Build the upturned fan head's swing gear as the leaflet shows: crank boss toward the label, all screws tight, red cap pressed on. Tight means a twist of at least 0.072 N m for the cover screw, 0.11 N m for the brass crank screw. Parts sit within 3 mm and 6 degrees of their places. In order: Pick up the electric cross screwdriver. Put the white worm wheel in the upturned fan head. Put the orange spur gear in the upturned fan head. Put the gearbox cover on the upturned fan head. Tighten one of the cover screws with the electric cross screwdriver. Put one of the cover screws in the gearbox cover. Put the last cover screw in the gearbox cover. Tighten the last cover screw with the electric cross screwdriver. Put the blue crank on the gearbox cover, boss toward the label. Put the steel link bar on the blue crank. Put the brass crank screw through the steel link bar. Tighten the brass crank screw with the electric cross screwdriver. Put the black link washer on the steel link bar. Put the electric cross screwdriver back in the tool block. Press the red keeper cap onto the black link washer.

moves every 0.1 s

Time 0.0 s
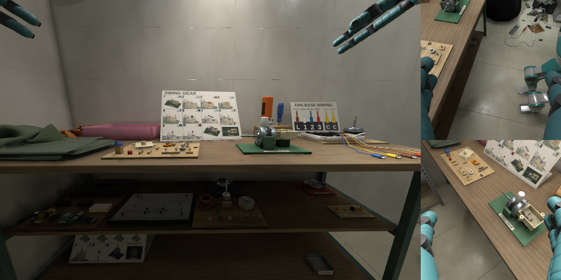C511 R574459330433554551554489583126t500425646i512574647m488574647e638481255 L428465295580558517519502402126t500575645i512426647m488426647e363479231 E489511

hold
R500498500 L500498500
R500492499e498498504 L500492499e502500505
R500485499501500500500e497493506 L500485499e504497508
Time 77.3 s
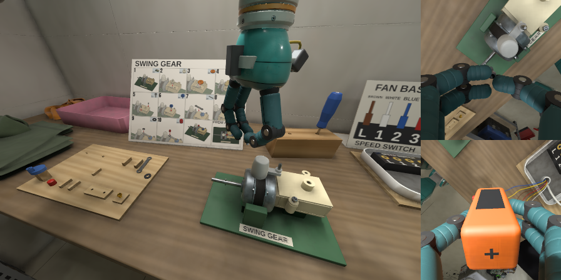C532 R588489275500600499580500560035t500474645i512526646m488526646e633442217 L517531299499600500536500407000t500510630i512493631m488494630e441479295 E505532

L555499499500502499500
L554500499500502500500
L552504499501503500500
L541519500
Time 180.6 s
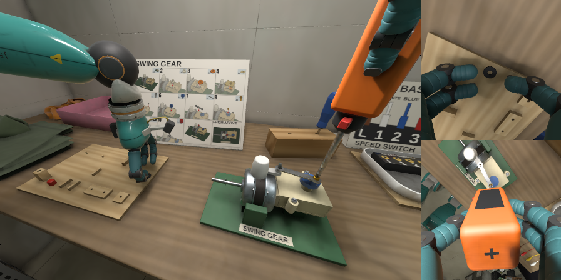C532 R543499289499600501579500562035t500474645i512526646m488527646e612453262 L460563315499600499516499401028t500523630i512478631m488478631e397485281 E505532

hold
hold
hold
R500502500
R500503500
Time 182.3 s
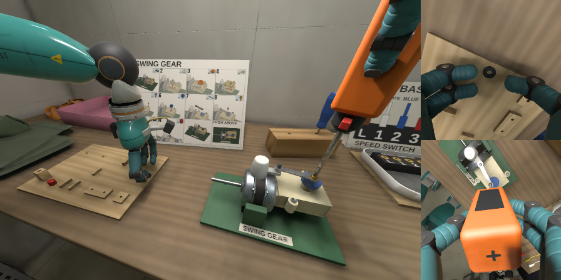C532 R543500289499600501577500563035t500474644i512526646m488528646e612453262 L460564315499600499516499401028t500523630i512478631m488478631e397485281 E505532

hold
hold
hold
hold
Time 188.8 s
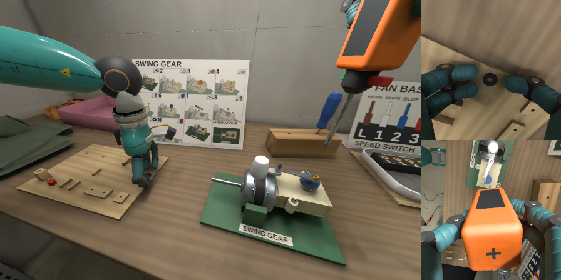C532 R545489297498600500499500600035t500474645i512527646m488527646e610449263 L460568315499600499516499401028t500523630i512478631m488478631e398488281 E505532

R517501550501501500500e491504509 L500503501
R517505551501501500500e489506511
R516511550501501500500e486508513
R515514549e483508513
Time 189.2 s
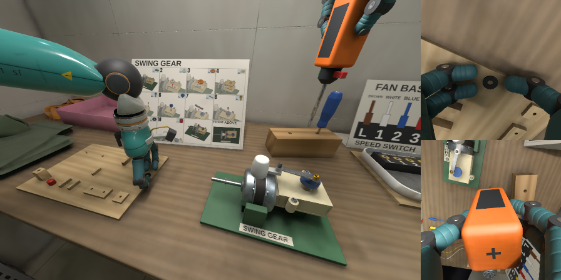C532 R552491319497600500501500600035t500474645i512527646m488527646e605451267 L460569315499600499516499401028t500523630i512478631m488478631e398488281 E505532

R514518548e480509515
R513523547e478511516
R511526544e476512517
R510523538e476510514
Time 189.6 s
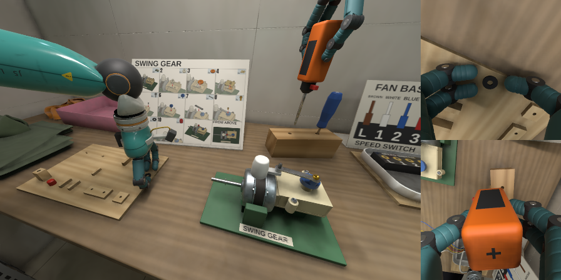C532 R558500339497600500501500600035t500474645i512527646m488527646e596456274 L460569315499600499516499401028t500523630i512478631m488478631e398488281 E505532

R506518522e485508508
R502512508e495505503
R500506501
R499502500
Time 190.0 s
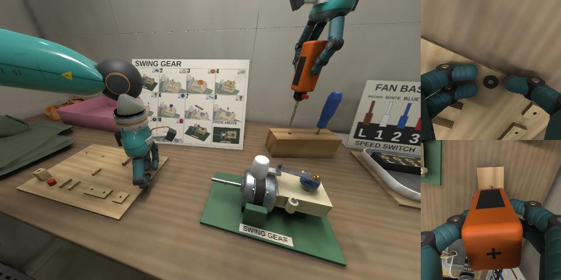C532 R560506345497600500501500600035t500474645i512527646m488527646e592458277 L460569315499600499516499401028t500523630i512478631m488478631e398488281 E505532

hold
hold
hold
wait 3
L500501500
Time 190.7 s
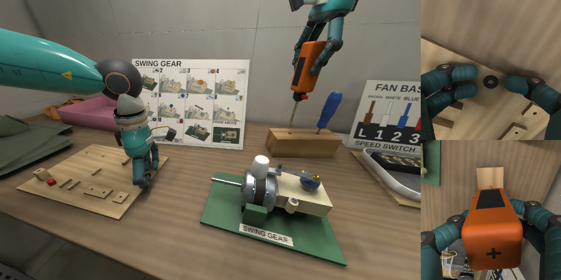C532 R559506345497600501501499600035t500474645i512527646m488527646e592458277 L460569315499600499516499401028t500523630i512478631m488478631e398488281 E505532

L501501499
L501502499
hold
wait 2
Lt500496500i500502500m500502500
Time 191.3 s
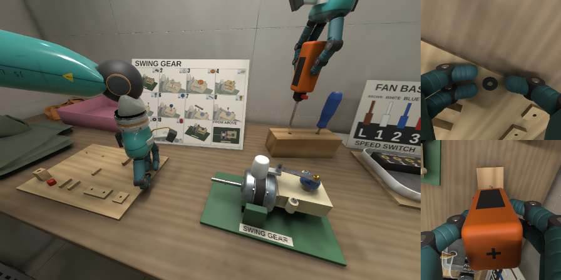C532 R559506345497600501501499600035t500474645i512527646m488527646e592458277 L460569315499600499516499401028t500523630i512478631m488478631e398488281 E505532

Lt500493500i500505500m500505500
L499501500
Li500505500m500505500
L500502500t500498500i500505500m500505500
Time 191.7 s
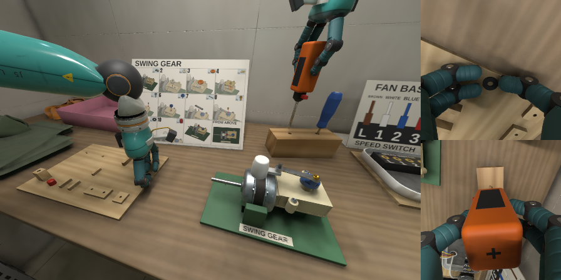C532 R559506345497600501501499600035t500474645i512527646m488527646e592458277 L460570315499600499516499401017t500517630i512483630m488483631e398488281 E505532

Lt500498500i500505500m500505500
L500501500t500497500i500505500m500505500
Lt500497500i500505500m500505500
Lt500501500i500505500m500501500
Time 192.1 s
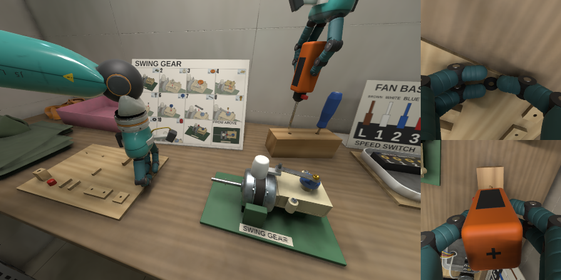C532 R559506345497600501501499600035t500474645i512527646m488527646e592458277 L460570315499600499516499401010t500515630i512489630m488487631e398488281 E505532

Li500505500
Li500505500m500500499
Lt500499500i500499500m500501500
Lt500497499i500500499m500502499
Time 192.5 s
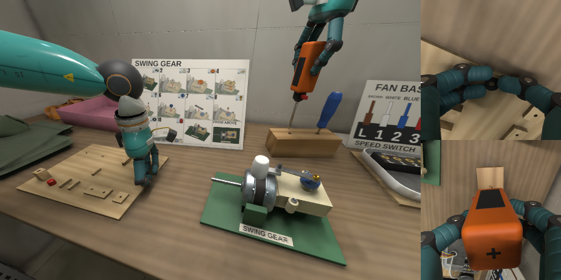C532 R559506345497600501501499600035t500474645i512527646m488527646e592458277 L460570315499600499516500401008t500516629i512494630m488488630e398488281 E505532

Lt500496499i500500499m500503499
hold
Li500501500m500504499
hold
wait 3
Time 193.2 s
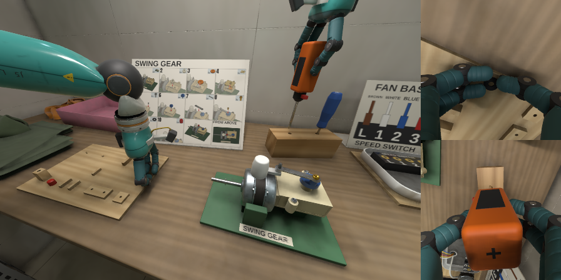C532 R559506345497600501501499600035t500474645i512527646m488527646e592458277 L460570315499600499516499401007t500515629i512494630m488487631e398488281 E505532

R502501500500501500500 L500495500
R503503500500503500500 L500487499
R505506500500503500500 L500472500500503499500i500501500m500505498
R505507500500503500500 L502460500500507500500
